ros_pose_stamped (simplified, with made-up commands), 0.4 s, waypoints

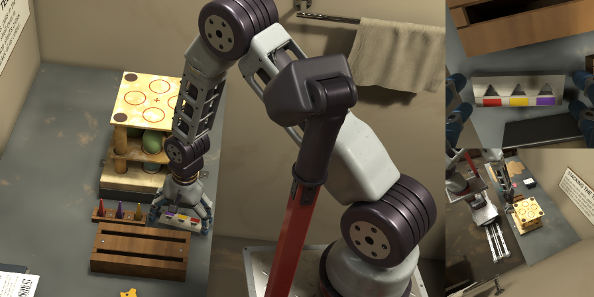R 560 319 787, 0 1 -100, 34 94 1, 114, tips 18 -65 147, 18 65 147, -18 65 147, -18 -64 147. Base. Camera -454 435 2054, 70 -13 -70, -10 -99 9
pose: {position: {x: 0.5604, y: 0.3189, z: 0.7868}, orientation: {x: 0.172, y: 0.985, z: 0.003, w: 0.001}}
gripper: {position: 0.1140}
thumb: {thumb_x: 0.0184, thumb_y: -0.0650, thumb_z: 0.1466}
index: {index_x: 0.0184, index_y: 0.0650, index_z: 0.1468}
middle: {middle_x: -0.0184, middle_y: 0.0649, middle_z: 0.1466}
ring: {ring_x: -0.0184, ring_y: -0.0644, ring_z: 0.1467}
base: {forward: 0.0000, left: 0.0000, turn_left: 0.000}

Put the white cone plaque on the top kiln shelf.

pose: {position: {x: 0.5601, y: 0.3174, z: 0.7735}, orientation: {x: 0.172, y: 0.985, z: -0.001, w: 0.001}}
gripper: {position: 0.0856}
thumb: {thumb_x: 0.0184, thumb_y: -0.0531, thumb_z: 0.1466}
index: {index_x: 0.0184, index_y: 0.0551, index_z: 0.1468}
middle: {middle_x: -0.0184, middle_y: 0.0554, middle_z: 0.1466}
ring: {ring_x: -0.0184, ring_y: -0.0545, ring_z: 0.1468}
base: {forward: 0.0002, left: -0.0001, turn_left: 0.000}
